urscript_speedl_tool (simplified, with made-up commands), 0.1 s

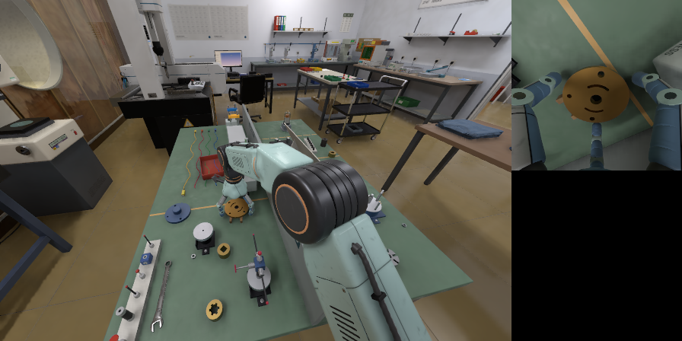R -78 545 459, 0 100 0, 84 0 54, 112, tips 0 -64 146, 56 32 147, -56 32 147. Base. Camera 571, 0 62 79, 100 0 0

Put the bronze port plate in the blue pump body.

speedl(in_tool([0.000, 0.000, 0.000, 0.00, 0.00, 0.00]), a=5)
rq_move(74)
set_thumb([0.000, 0.000, 0.000])
set_index([0.000, 0.000, 0.000])
set_middle([0.000, 0.000, 0.000])
set_base([0.000, 0.000, 0.00])
